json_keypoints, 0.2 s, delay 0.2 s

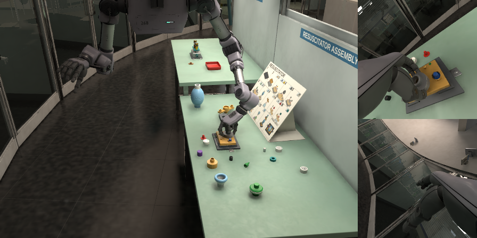R 450 -343 473, 69 -31 -65, 71 12 69, 96, tips 15 -12 123, 26 105 124, 5 106 125, -16 106 122, -40 102 103. L 159 351 54, 0 0 -100, -13 99 0, 46, tips 16 -16 124, 23 -77 125, 5 -77 125, -12 -43 56, -28 -40 50. Base. Camera 1662 25 916, -89 4 -45, 5 100 -2
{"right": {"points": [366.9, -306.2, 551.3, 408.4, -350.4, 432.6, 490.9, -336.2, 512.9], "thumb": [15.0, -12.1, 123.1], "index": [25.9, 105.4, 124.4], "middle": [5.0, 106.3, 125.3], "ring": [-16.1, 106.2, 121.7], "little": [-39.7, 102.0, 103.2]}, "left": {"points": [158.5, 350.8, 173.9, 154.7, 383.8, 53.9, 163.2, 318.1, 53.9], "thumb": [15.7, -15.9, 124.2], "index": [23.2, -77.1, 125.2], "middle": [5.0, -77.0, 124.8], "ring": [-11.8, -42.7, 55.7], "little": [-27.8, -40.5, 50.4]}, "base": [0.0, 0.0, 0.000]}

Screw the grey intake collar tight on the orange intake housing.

{"right": {"points": [367.0, -306.1, 551.3, 408.6, -350.2, 432.6, 491.1, -336.1, 512.9]}, "left": {"points": [159.0, 351.7, 174.9, 161.7, 377.5, 54.9, 156.5, 326.3, 54.8], "thumb": [16.6, -38.0, 119.4], "index": [22.3, -64.5, 123.2], "middle": [5.0, -65.6, 121.9], "ring": [-11.6, -41.9, 56.4], "little": [-27.4, -39.7, 50.9]}}
